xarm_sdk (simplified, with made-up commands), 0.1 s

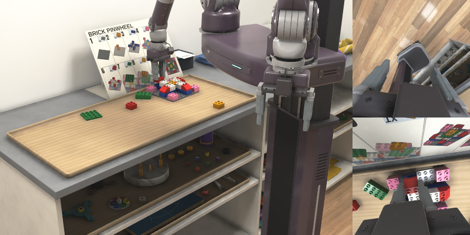R 78 -660 70, 0 0 -100, -93 -36 0, 30. L 187 336 281, 1 1 -100, 71 -71 0, 94. Base. Camera 837 1161 742, -38 -83 -40, -91 42 -1
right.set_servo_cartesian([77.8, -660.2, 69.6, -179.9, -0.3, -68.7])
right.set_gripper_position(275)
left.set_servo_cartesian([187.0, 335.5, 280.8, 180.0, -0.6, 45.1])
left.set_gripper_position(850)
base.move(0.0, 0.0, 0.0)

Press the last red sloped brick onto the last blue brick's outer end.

right.set_servo_cartesian([77.2, -658.8, 63.3, -180.0, -0.4, -68.8])
right.set_gripper_position(3)
left.set_servo_cartesian([186.9, 335.8, 280.7, 180.0, -0.6, 45.1])
base.move(-0.2, 0.0, 0.0)
